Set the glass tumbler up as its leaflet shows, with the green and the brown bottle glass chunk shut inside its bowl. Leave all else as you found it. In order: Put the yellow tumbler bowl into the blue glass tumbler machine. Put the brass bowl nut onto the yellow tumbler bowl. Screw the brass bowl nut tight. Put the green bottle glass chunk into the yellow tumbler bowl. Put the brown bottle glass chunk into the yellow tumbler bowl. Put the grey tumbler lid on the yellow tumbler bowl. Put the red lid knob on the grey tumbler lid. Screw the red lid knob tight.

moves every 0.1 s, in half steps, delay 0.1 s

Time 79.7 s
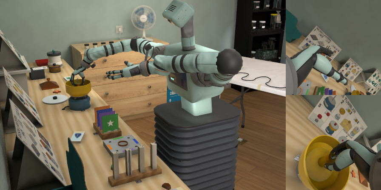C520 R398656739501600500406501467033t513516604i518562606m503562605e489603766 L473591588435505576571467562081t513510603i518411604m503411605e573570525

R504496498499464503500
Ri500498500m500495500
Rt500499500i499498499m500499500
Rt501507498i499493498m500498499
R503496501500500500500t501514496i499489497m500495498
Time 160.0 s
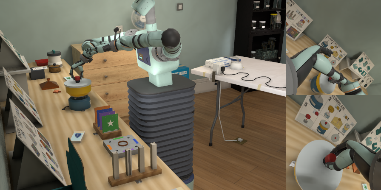C520 R397646739500600500400500499026t512519604i518558606m503558605e407611813 L432591703435505576570467563081t513510603i518411604m503411605e533570641

R502498504500444500500t501499500i499502500m500502500e511560539
R504498505500418500500t500498500i500502500m500503500
R503498503500402500500t500496500i500506500m500505500
R502496504498396501500m500503500
R502496504498396501500t500498500i500502499e519536542
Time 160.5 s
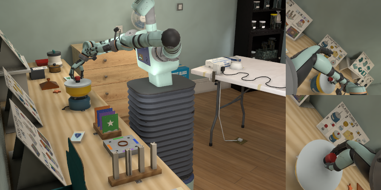C520 R398646739501600501417501444033t512517605i517562606m503562605e411623824 L432591704435505576570467563081t513510603i518411604m503411605e533570641

R501498502498396501500
R501498502497396499500
R501496502499396498500e500508480
R501496502499396498500t501500500
R501496502499396498500
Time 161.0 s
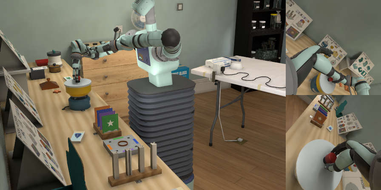C520 R398646740500600501513501401036t512515605i517564605m503564605e413628826 L432591704435505576570467563081t513510603i518411604m503411605e533570641

R503496501500396500500
R503496501500398500500e487472424
R501496502500404500500t500503500i500498500m500497500
R502496499500438500500t500505500i500496500m500495500
R503496501501476502500t500505500m500495500
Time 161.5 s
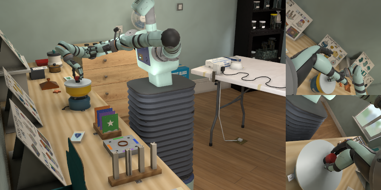C520 R398646740501600499587499451034t513516605i517563605m503562605e410621809 L432591704435505576570467563081t513510603i518411604m503411605e533570641

Rt500505500i500496500m500495500
Rt500499500i500496500m500495500
Rt500499500i500496500m501500500
Rt500502499i500501500m501499499
R501498502500506500500t501510498i500497499m500497498
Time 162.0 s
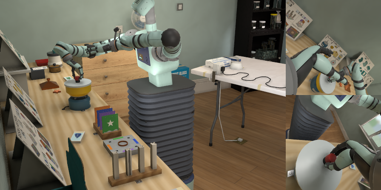C520 R398646740500600500590500456028t513518605i517559605m503558606e409620809 L432591704435505576570467563081t513510603i518411604m503411605e533570641

R501498502500532500500t501517496i500492498m500494498
R501498502500564500500t501514497
R503496501500588500500
R503496501500602500500t501514496i499492498m500494498e515534566
R501498502498606501500t501516496i499491498m500493498
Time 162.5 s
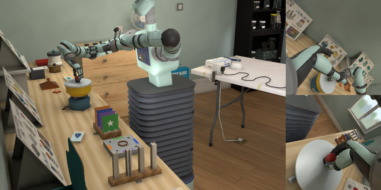C520 R398646740500600501562501422025t513520604i518558605m503558605e411625818 L432591704435505576570467563081t513510603i518411604m503411605e533570641

R501498502498608501500t502518495i499489497
R500498500498608501500e506500537
R500498500497608499500m501492498
R499498503499608498500e493484494
R499498503500606500500
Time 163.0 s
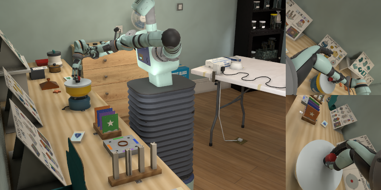C520 R398647739501600500455501411024t513521604i518558605m503558605e412625829 L432591704435505576570467563081t513510603i518411604m503411605e533570641

R501498502500608500500
R499498503500606500500
R499496503501594502500
R499496503501578502500t499513497i500492498m500495498
R499496503500548500500t499505499i500497499m500498499
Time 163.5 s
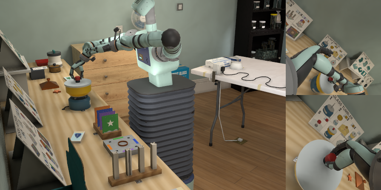C520 R398647739500600500402500479024t514521604i518558605m504557605e408616817 L432591703435505576570467563081t513510603i518411604m503411605e533570641

R500496504500514500500t499500500i500501500m500501500
R502496504500476500500t501499500i500502500m500502500e506534517
R502498504499442498500t501499500i500503500m500502500
R503498505499418498500t500499500i500503500m500503500
R503498505498404501500t499497499i500504500m500504500
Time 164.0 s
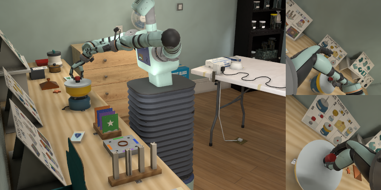C520 R398647739501600501405501470029t515518605i518560605m504560605e409620821 L432591704435505576570467563081t513510603i518411604m503411605e533570641

R503498501498396501500i500502500
R503498501498394501500t499498500m500503500
R501496502497396499500e513524525
R501496502497396499500
R501496502497396499500i500501500
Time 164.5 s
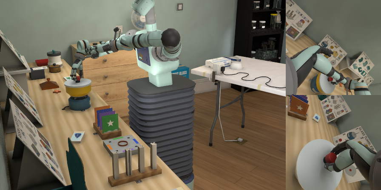C520 R398647740500600502473502404035t513515604i518563605m504564605e413627830 L432591704435505576570467563081t513510603i518411604m503411605e533570641

R501496502497396499500e493502461
R503496501497396499500m500499500
R503496501500396500500t499500500
R501496502500396500500
R501496502500404500500t499503500i500498500m500497500
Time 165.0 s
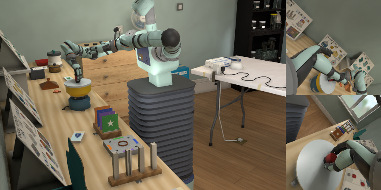C520 R398647740500600500567500426036t513515605i518564605m504564605e410623816 L432591704435505576570467563081t513510603i518411604m503411605e533570641

R502494499500438500500t500505500i500496500m500495500
R503496501501476502500t500505500m500495500
Rt500502500i500496500m500495500
R502496504t500499500i500496501m500495500
Rm500499500
